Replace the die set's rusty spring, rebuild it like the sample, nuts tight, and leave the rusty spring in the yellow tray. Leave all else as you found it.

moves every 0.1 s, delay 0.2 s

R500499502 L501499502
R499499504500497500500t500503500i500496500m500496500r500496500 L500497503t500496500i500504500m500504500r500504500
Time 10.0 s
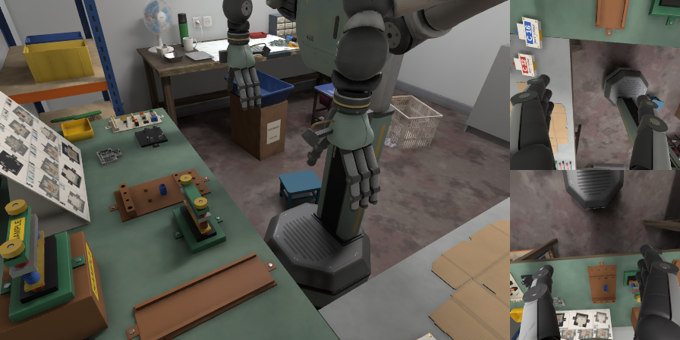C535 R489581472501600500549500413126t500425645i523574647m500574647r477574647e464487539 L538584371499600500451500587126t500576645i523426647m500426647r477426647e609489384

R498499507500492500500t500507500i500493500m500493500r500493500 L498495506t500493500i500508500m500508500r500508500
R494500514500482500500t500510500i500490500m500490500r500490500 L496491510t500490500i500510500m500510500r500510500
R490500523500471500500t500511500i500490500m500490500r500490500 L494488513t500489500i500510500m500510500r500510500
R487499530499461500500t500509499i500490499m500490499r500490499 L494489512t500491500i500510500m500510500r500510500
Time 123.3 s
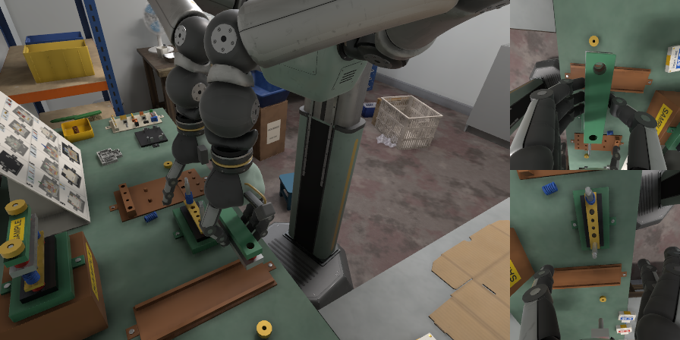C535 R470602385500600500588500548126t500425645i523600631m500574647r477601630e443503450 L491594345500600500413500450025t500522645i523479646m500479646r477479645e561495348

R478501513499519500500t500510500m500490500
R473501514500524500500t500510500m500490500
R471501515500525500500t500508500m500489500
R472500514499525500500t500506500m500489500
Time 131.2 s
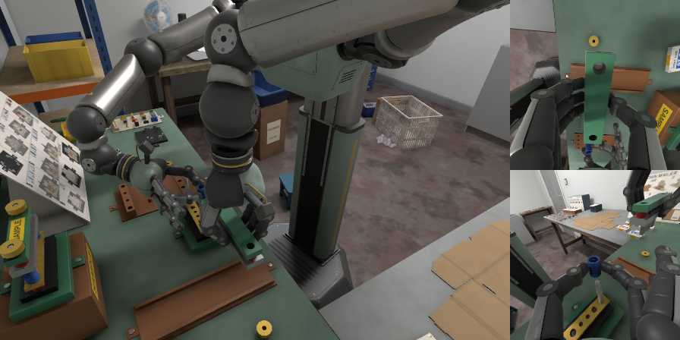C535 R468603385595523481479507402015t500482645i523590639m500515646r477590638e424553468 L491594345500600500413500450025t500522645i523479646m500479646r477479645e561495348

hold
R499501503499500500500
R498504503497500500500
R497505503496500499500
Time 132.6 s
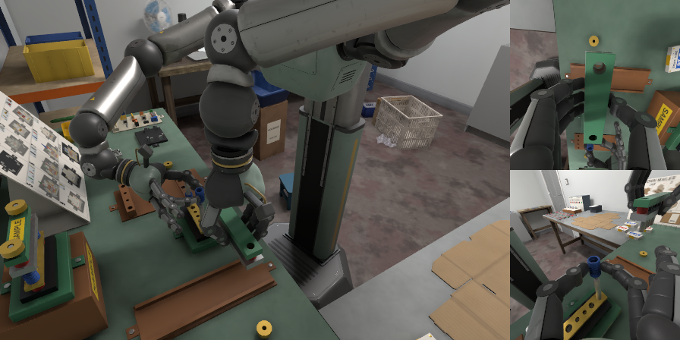C535 R466606386596521480479502402015t500482645i523590639m500515646r477590638e424554469 L491594345500600500413500450025t500522645i523479646m500479646r477479645e561495348

R500506502
R501507502
R501507503
R501507503
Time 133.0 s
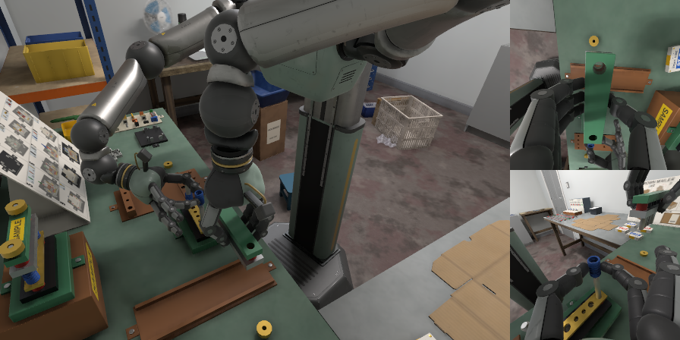C535 R466608385596519480479503402015t500482645i523590639m500515646r477590638e425554467 L491594345500600500413500450025t500522645i523479646m500479646r477479645e561495348

R501507502
R501505502
R501502502
R501500503
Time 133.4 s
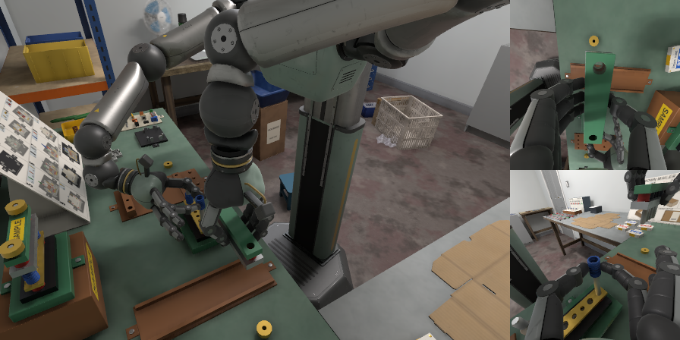C535 R466612385596519480480503402015t500482645i523590639m500515646r477590638e427556466 L491594345500600500413500450025t500522645i523479646m500479646r477479645e561495348

hold
hold
R501503502
R501509502
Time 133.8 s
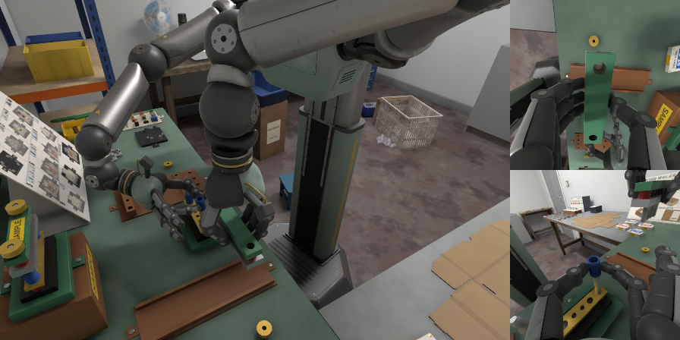C535 R466612386596519480479503402015t500482645i523590639m500515646r477590638e427556465 L491594345500600500413500450025t500522645i523479646m500479646r477479645e561495348

R501515502
R501519502
R500519502
R501518502
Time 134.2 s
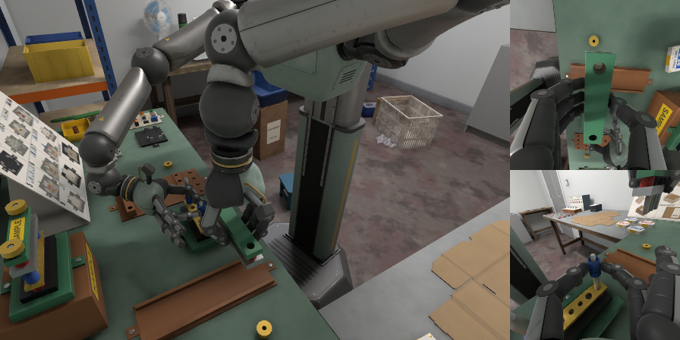C535 R466618385596519480480503402015t500482645i523590639m500515646r477590638e429558464 L491594345500600500413500450025t500522645i523479646m500479646r477479645e561495348

R501514503
R501509503
R500506502
R500505502
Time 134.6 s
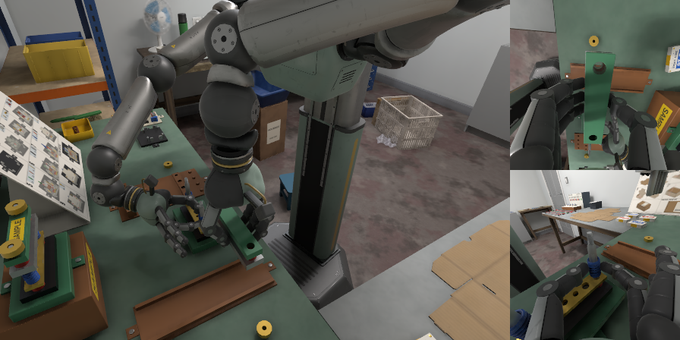C535 R466625386596519480480503402015t500482645i523590639m500515646r477590638e434562460 L491594345500600500413500450025t500522645i523479646m500479646r477479645e561495348

R501502502
hold
hold
Rt500502499m500496498
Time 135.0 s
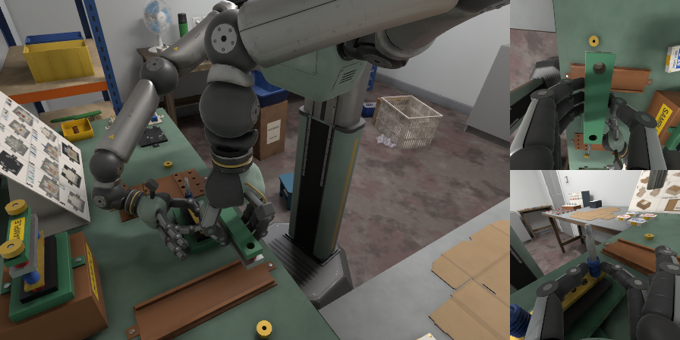C535 R466627385596519480480503402015t500482645i523590639m500515647r477590638e435563459 L491594345500600500413500450025t500522645i523479646m500479646r477479645e561495348

Rt500501500m500499500
Rt500499500m500501500
hold
Rt500499500m500501500
Rt500499500m500501500
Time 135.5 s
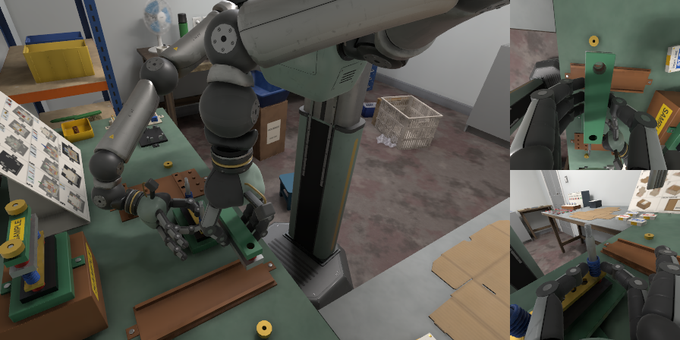C535 R466627385596519480479503402016t500482645i523590639m500516647r477590638e435563459 L491594345500600500413500450025t500522645i523479646m500479646r477479645e561495348

Rt500497500m500503500
Rt500494500i500504497m500507500r500504497
Ri500508494r500508494
Ri500510493r500509493
Ri500508494r500508494
Ri500505496
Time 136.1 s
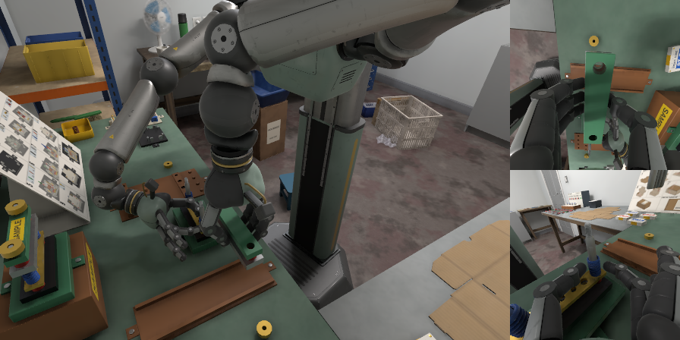C535 R466627385596519480479503402027t500477645i523593636m500521647r477593636e435563459 L491594345500600500413500450025t500522645i523479646m500479646r477479645e561495348

Ri500502498r500503497
Ri500503497r500502499
hold
hold
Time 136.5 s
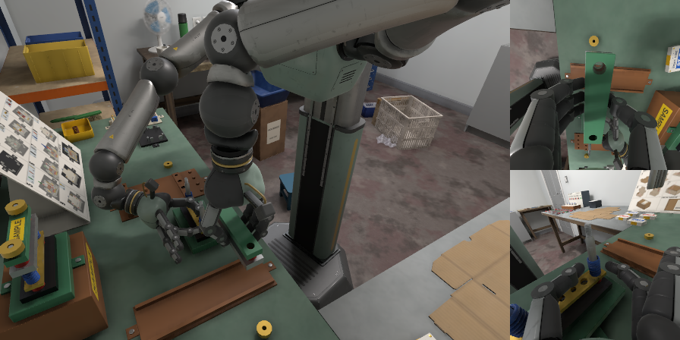C535 R466627385596519480479503402031t500475645i523600632m500523647r477601630e435563459 L491594345500600500413500450025t500522645i523479646m500479646r477479645e561495348

R501497503t500499500m500501500
R500492503t500496500m500504500
R499484503
R497470503
R495459504t500498500m500502500 Lt500463480i500521492r500521492
